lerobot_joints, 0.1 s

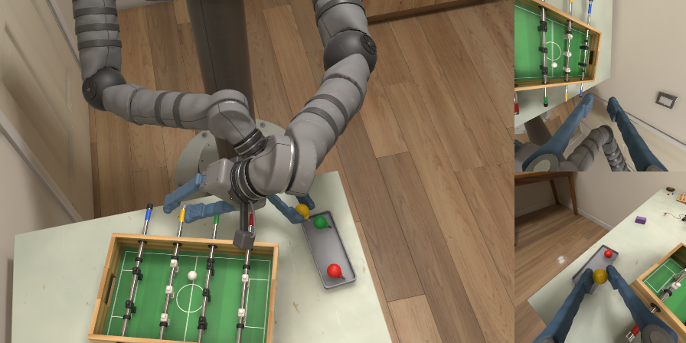R joints 50 1 -63 88 46 -71 -152, 595 219 99, 53 58 -62, 82 -53 22, 26. L joints 78 14 -47 51 -118 109 -5, 681 9 281, -5 -74 -67, -4 -67 75, 30. Camera 1111 200 1143, -50 -6 -86, -3 100 -5
{"right_j1.pos": 49.6, "right_j2.pos": 1.0, "right_j3.pos": -63.0, "right_j4.pos": 88.1, "right_j5.pos": 45.6, "right_j6.pos": -70.8, "right_j7.pos": -152.1, "right_grip.pos": 21, "left_j1.pos": 78.1, "left_j2.pos": 13.9, "left_j3.pos": -46.7, "left_j4.pos": 51.0, "left_j5.pos": -117.6, "left_j6.pos": 109.1, "left_j7.pos": -4.8, "left_grip.pos": 24}

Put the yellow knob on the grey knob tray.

{"right_j1.pos": 56.5, "right_j2.pos": -6.4, "right_j3.pos": -61.4, "right_j4.pos": 69.2, "right_j5.pos": 60.3, "right_j6.pos": -67.0, "right_j7.pos": -161.5, "right_grip.pos": 0, "left_j1.pos": 83.5, "left_j2.pos": 11.6, "left_j3.pos": -48.3, "left_j4.pos": 42.8, "left_j5.pos": -117.1, "left_j6.pos": 111.3, "left_j7.pos": -8.6, "left_grip.pos": 24}
